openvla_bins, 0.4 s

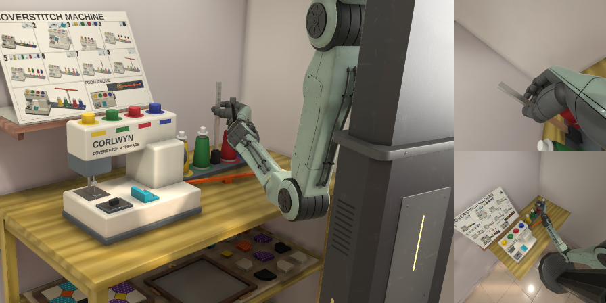R -24 -140 1725, -68 -26 68, 73 -19 66, 15, tips 19 38 148, 31 72 150, 7 72 151, -13 52 67. Base. Camera 615, 6 -95 -31

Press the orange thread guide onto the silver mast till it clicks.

128 128 128 128 128 128 59 128 125 128 128 132 128 129 133 128 128 125 136 128 128 128
